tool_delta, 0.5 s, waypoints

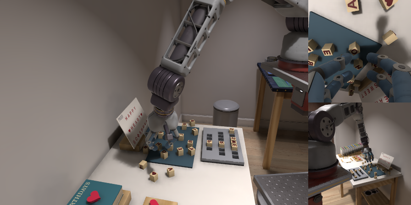R -4 422 628, -10 94 33, -97 -2 -23, 25, tips 19 -21 147, 18 21 147, -18 21 147, -18 -21 147. Base. Camera 491, -2 40 92, 100 6 0

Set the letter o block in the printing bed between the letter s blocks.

R499496502477482446499t500500500i500500500m500501500r500500500 B500500500
